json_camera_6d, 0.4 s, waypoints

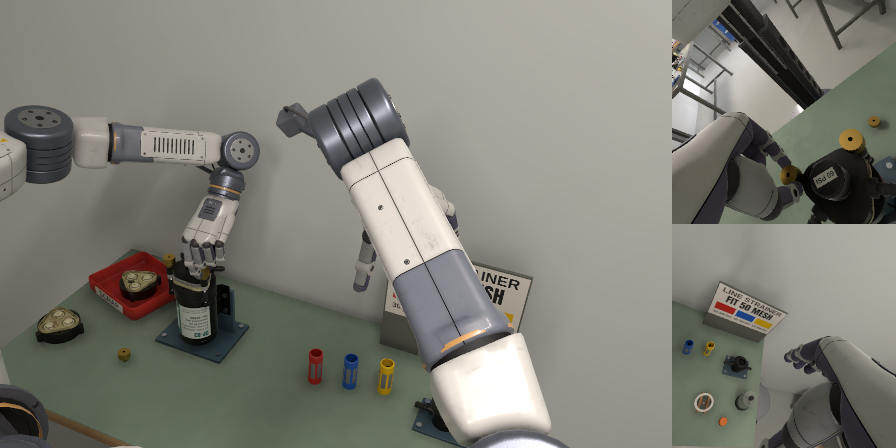R 67 42 717, -6 86 51, 67 -35 66, 96, tips 15 -12 123, 21 106 124, 4 106 125, -13 107 122, -28 104 102. L -242 81 1133, -5 86 51, 38 -45 81, 8, tips 17 -31 124, 16 -62 124, 6 -45 63, -10 -43 56, -22 -41 51. Camera 875, 6 -85 -52
{"right": {"position": [0.067, 0.042, 0.717], "rotation": [-0.743, -0.382, 0.550, 0.667, -0.350, 0.658], "gripper": 0.096, "thumb": [0.015, -0.012, 0.123], "index": [0.021, 0.106, 0.124], "middle": [0.004, 0.106, 0.125], "ring": [-0.013, 0.107, 0.122], "little": [-0.028, 0.104, 0.102]}, "left": {"position": [-0.242, 0.081, 1.133], "rotation": [-0.924, -0.233, 0.302, 0.378, -0.455, 0.806], "gripper": 0.008, "thumb": [0.017, -0.031, 0.124], "index": [0.016, -0.062, 0.124], "middle": [0.006, -0.045, 0.063], "ring": [-0.010, -0.043, 0.056], "little": [-0.022, -0.041, 0.051]}}

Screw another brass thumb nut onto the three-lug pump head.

{"right": {"position": [0.067, 0.042, 0.716], "rotation": [-0.744, -0.382, 0.548, 0.666, -0.352, 0.658], "gripper": 0.096, "thumb": [0.015, -0.012, 0.123], "index": [0.021, 0.106, 0.124], "middle": [0.004, 0.106, 0.125], "ring": [-0.013, 0.107, 0.122], "little": [-0.028, 0.104, 0.102]}, "left": {"position": [-0.243, 0.071, 1.127], "rotation": [-0.899, -0.272, 0.342, 0.433, -0.444, 0.784], "gripper": 0.014, "thumb": [0.016, -0.027, 0.124], "index": [0.016, -0.066, 0.125], "middle": [0.006, -0.045, 0.063], "ring": [-0.010, -0.042, 0.056], "little": [-0.021, -0.041, 0.051]}}
